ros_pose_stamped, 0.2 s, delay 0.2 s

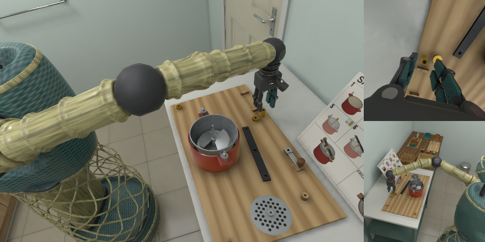R 892 197 87, 0 0 -100, -92 -39 0, 42. Camera 757 -513 747, -21 67 -72, 98 13 -16
pose: {position: {x: 0.8922, y: 0.1970, z: 0.0869}, orientation: {x: -0.833, y: 0.553, z: 0.001, w: 0.001}}
gripper: {position: 0.0415}

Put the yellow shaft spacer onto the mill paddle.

pose: {position: {x: 0.8921, y: 0.1969, z: 0.0538}, orientation: {x: -0.833, y: 0.553, z: 0.001, w: 0.001}}
